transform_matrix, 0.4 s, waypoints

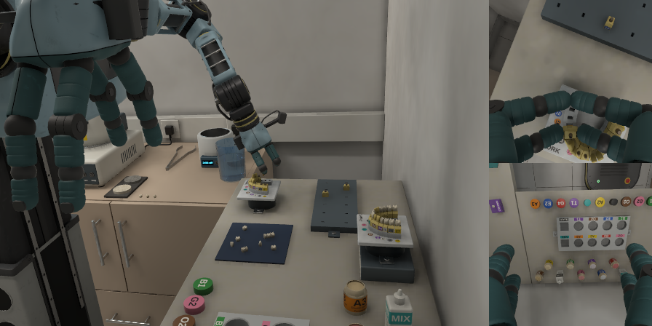R 340 -359 375, 0 0 -100, 0 100 0, 112, tips 19 -66 131, 19 66 131, -19 66 131, -19 -66 131. L 348 335 76, 35 14 -93, 38 -93 0, 0, tips 19 7 108, 19 -7 108, -19 -14 109, -19 14 109. Base. Camera 541 -655 489, -24 90 -36, 97 23 -8
right matrix: -1.000 0.001 -0.002 0.340 0.001 1.000 0.002 -0.359 0.002 0.002 -1.000 0.375; gripper: 0.112; thumb: 0.019 -0.066 0.131; index: 0.019 0.066 0.131; middle: -0.019 0.066 0.131; ring: -0.019 -0.066 0.131
left matrix: 0.860 0.376 0.346 0.348 0.348 -0.927 0.141 0.335 0.373 -0.001 -0.928 0.076; gripper: 0.000; thumb: 0.019 0.007 0.108; index: 0.019 -0.007 0.108; middle: -0.019 -0.014 0.109; ring: -0.019 0.014 0.109
base: 0.000 0.000 0.000

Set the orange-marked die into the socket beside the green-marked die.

right matrix: -1.000 0.001 -0.001 0.341 0.001 1.000 0.001 -0.359 0.001 0.001 -1.000 0.375
left matrix: 0.865 0.363 0.346 0.347 0.337 -0.932 0.136 0.334 0.372 -0.001 -0.928 0.066; thumb: 0.019 0.006 0.108; index: 0.019 -0.005 0.107; middle: -0.019 -0.012 0.107; ring: -0.019 0.011 0.107
